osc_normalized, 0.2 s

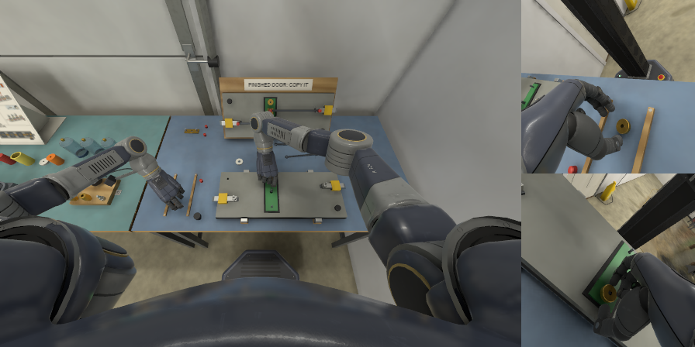R 447 -38 43, -1 0 -100, -98 -18 1, 18, tips 17 23 107, 17 70 108, 6 43 74, -10 40 66, -22 40 59. L 347 336 45, 0 0 -100, 71 71 0, 37, tips 15 -21 124, 24 -73 125, 7 -73 125, -10 -40 66, -21 -39 60. Base. Head 0 60. Camera 101 3 691, 50 0 -87, 0 -100 0

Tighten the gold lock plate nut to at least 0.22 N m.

[0.000, -0.003, 0.000, 0.000, 0.000, 0.000, 0.62, 0.000, 0.000, 0.000, 0.000, 0.000, 0.000, 0.000, 0.000, 0.000, 0.000, 0.000, 0.000, 0.000, 0.000, 0.000, 0.000, 0.000, 0.000, 0.000, 0.000, 0.000, 0.23, 0.000, 0.000, 0.000, 0.000, 0.000, 0.000, 0.000, 0.000, 0.000, 0.000, 0.000, 0.000, 0.000, 0.000, 0.000, 0.000, 0.000, 0.000, 0.000, 0.000]
